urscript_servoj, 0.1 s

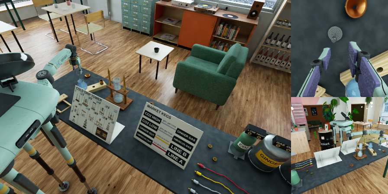R joints -40 96 82 49 90 100 -24, 880 175 132, 1 -1 -100, 24 -97 2, 36. Torso joints 611. Base. Camera -277 -674 1073, 71 10 -69, 19 -98 5
servoj([-0.6922, 1.6836, 1.4315, 0.8489, 1.5649, 1.7398, -0.4111])
rq_move(179)
set_torso([0.611])
set_base([0.000, 0.000, 0.0000])

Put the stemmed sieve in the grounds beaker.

servoj([-0.6311, 1.6815, 1.4557, 0.7049, 1.5853, 1.7330, -0.3504])
